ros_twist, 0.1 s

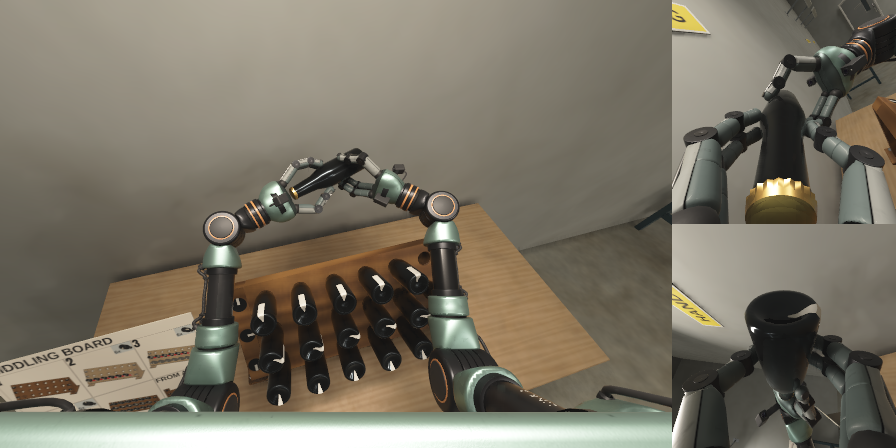R 600 -15 478, 47 88 11, 16 5 -99, 47, tips 0 -32 145, 12 31 147, -12 32 147. L 568 32 473, 56 -82 9, -55 -46 -69, 46, tips 0 31 145, 12 -32 147, -12 -31 147. Base. Head 0 52. Camera 130 0 862, 62 0 -78, 0 -100 0

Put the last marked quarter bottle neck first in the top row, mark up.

right_twist: {linear: {x: 0.038, y: -0.064, z: 0.006}, angular: {x: 0.00, y: 0.00, z: 0.00}}
right_gripper: {position: 0.032}
right_thumb: {thumb_x: 0.000, thumb_y: 0.000, thumb_z: 0.000}
right_index: {index_x: 0.000, index_y: 0.000, index_z: 0.000}
right_middle: {middle_x: 0.000, middle_y: 0.000, middle_z: 0.000}
left_twist: {linear: {x: -0.089, y: 0.111, z: -0.009}, angular: {x: 0.03, y: 0.02, z: 0.02}}
left_gripper: {position: 0.050}
left_thumb: {thumb_x: 0.000, thumb_y: 0.020, thumb_z: 0.002}
left_index: {index_x: 0.000, index_y: -0.014, index_z: 0.002}
left_middle: {middle_x: 0.000, middle_y: -0.015, middle_z: 0.002}
cmd_vel: {linear: {x: 0.000, y: 0.000}, angular: {z: 0.00}}
head: {pan: 0.00, tilt: 0.00}
